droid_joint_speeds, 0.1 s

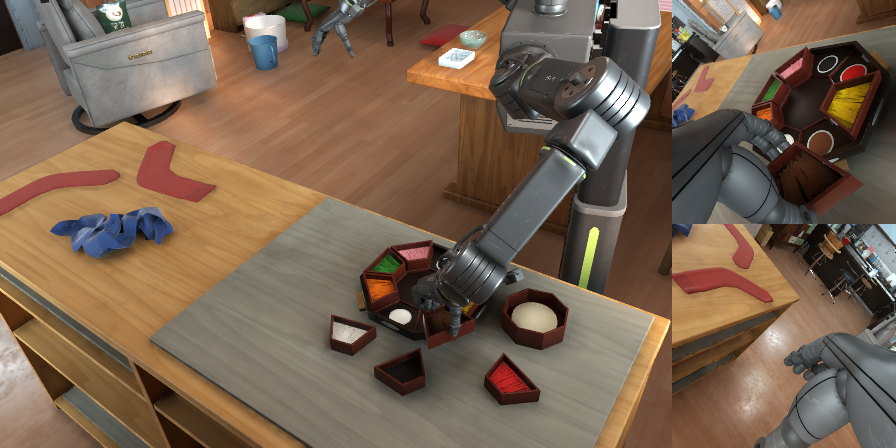R joints 123 26 -112 98 -98 67 -106, 565 -59 1135, 0 0 -100, 100 0 0, 81, tips 13 -10 103, 18 89 104, 3 90 105, -11 90 102, -24 88 86. L joints 50 128 -100 90 -18 62 60, 129 595 950, -1 1 -100, -71 71 1, 52, tips 13 -4 105, 20 -69 105, 6 -69 105, -8 -34 48, -18 -34 43. Torso joints 740. Base. Camera -20 1296 1681, 34 -73 -59, -93 -36 -9

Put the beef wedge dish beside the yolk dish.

[0.00, 0.00, 0.00, 0.00, 0.00, 0.00, 0.00, 0.00, 0.000, 0.000, 0.000, 0.000, 0.000, 0.000, 0.000, 0.000, 0.000, 0.000, 0.000, 0.000, 0.000, 0.000, 0.000, -0.17, -0.07, 0.23, 0.42, -0.24, -0.08, -0.07, 0.54, 0.000, 0.000, 0.000, 0.000, 0.000, 0.000, 0.000, 0.000, 0.000, 0.000, 0.000, 0.000, 0.000, 0.000, 0.000, 0.000, 0.000, 0.000, 0.00]
